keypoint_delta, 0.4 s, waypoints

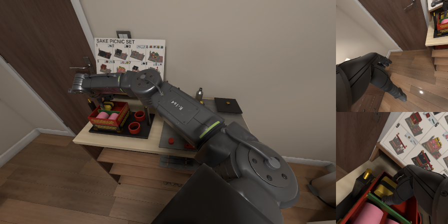R -348 397 498, -8 100 0, 9 0 100, 31, tips 13 10 105, 12 68 105, 5 38 53, -8 36 47, -18 35 43. L -505 169 -36, 0 100 0, 67 0 -74, 81, tips 13 10 103, 18 -89 104, 3 -90 105, -11 -90 102, -24 -88 86. Base. Head -42 43. Camera 1331, 0 68 74, 100 0 0

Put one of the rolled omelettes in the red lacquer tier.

R501494500500501493501501507t500495500i501506500m500500505r500499504l500500503 L500500500500500500500500500 B500500500 E501500
